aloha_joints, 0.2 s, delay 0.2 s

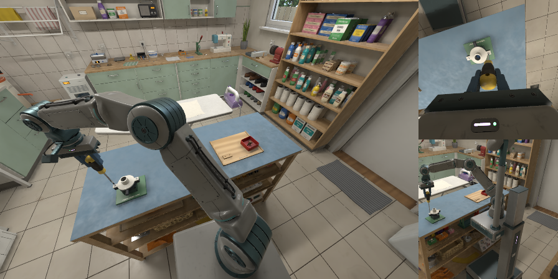R joints -32 38 31 69 -21 77 67, 454 457 261, 4 -1 -100, 8 100 0, 31. Torso joints 553. Base. Head -18 44. Camera 2 126 709, 68 -22 -70, -30 -95 0
[-0.566, 0.664, 0.539, 1.201, -0.369, 1.346, 1.170, 0.28, 0.553, 0.000, 0.000, 0.000, -0.308, 0.770]

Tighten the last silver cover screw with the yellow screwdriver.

[-0.436, 0.698, 0.756, 1.233, -0.484, 1.335, 0.311, 0.20, 0.553, 0.000, 0.000, 0.000, -0.307, 0.770]
